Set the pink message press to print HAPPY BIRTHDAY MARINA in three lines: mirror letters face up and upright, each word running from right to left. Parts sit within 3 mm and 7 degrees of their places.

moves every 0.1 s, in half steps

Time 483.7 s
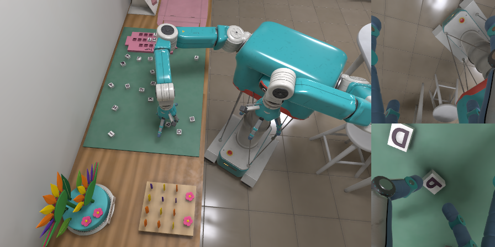C559 R483732392500600500408500540035t500476624i592500612m500524624r405500610e483673464 L572679357501600500418501558126t500573623i573500623m500427623r427500623e641637340

R500530502
R500536502
R500528500t500505500i504500496m500495500
R500516502t500506500m500494500
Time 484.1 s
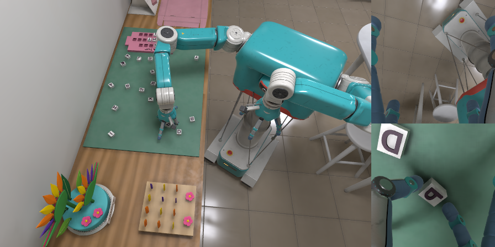C559 R483739392500600500408500540033t500477624i592500612m500524624r405500610e483676463 L572679357501600500418501558126t500573623i573500623m500427623r427500623e641637340

Rt500506500m500494500
Rt500506499m500494499
Rt500502499m500498499
Rt500503499i503500497m500495498r500500499
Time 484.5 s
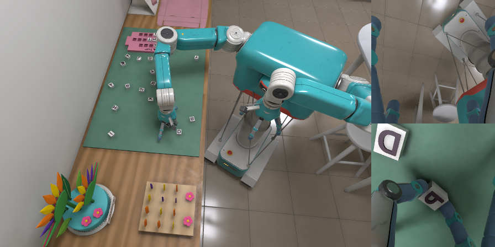C559 R483740392500600500408500540023t500483623i592500612m500519624r405500610e483676463 L572679357501600500418501558126t500573623i573500623m500427623r427500623e641637340

Ri502500498r501500501
Rt500503499i501500499m500495498r501500501
hold
Rr501500500
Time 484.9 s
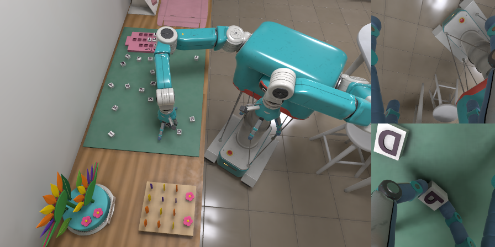C559 R483740392500600500408500540022t500483624i590500614m500518623r407500611e483676463 L572679357501600500418501558126t500573623i573500623m500427623r427500623e641637340

hold
R502494501
R502478501i502500498r502500502
R501462504
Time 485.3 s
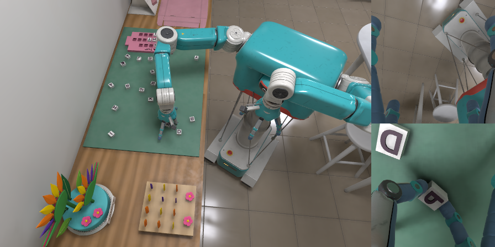C559 R483738392500600500408500540022t500483624i590500614m500518623r408500612e483676464 L572679357501600500418501558126t500573623i573500623m500427623r427500623e641637340

R497456521500504500500
R490460545500512500500r501500500
R482474574500520500500r499500499
R478490600500524500500
